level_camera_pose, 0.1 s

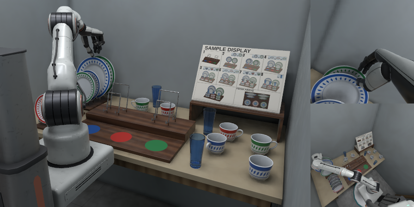R -375 296 1685, 13 95 27, 41 -30 86, 26, tips 22 43 177, 34 90 178, 9 91 178, -14 57 94, -30 56 85. Base. Camera 1367, 0 35 94, 100 -1 0
R406574671513595527541470586026t500500500i500500500m500500500r500500500l500500500 B500500500

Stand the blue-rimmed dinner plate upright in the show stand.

R406576671513596527541470586026
